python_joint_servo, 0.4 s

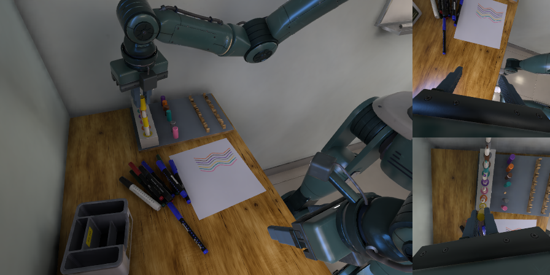R joints 35 28 -12 80 16 -108 80, 523 -406 161, 5 -26 -96, -98 -19 0, 15. L joints 60 34 -89 108 71 -54 -19, 373 -1 131, 0 -50 -87, -100 2 0, 80. Torso joints 465. Base. Camera 603 86 501, -34 -63 -70, -89 45 4
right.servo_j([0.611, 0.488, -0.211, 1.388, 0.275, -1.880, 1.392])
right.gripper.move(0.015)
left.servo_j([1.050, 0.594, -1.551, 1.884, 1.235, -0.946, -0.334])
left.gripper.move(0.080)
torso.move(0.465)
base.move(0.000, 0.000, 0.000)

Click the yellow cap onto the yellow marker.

right.servo_j([0.584, 0.476, -0.215, 1.351, 0.263, -1.819, 1.395])
right.gripper.move(0.000)
